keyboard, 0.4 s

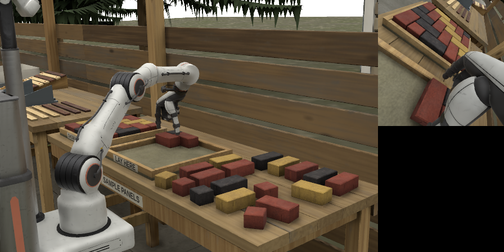R -116 536 2085, 0 100 0, -60 0 80, 88, tips 21 -8 176, 21 141 178, 9 62 105, -14 57 94, -30 55 85. Base. Camera 630, -1 25 97, 100 3 0

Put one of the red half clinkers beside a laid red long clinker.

> d13 r13 s83 q1 x15 thumb 0 13 0 index 0 -12 0
